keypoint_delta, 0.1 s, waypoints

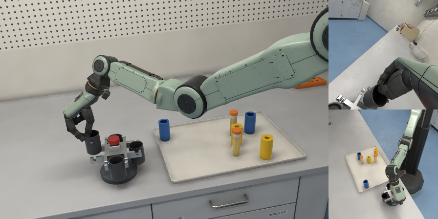R -326 603 999, 4 100 0, -99 4 -15, 0, tips 19 47 148, 29 62 149, 9 63 149, -13 52 68. Base. Camera 1686, -3 46 89, 100 7 0

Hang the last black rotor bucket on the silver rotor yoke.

R500551498499500502499499501t503521492i499489495m499491496r500500500 B501500500
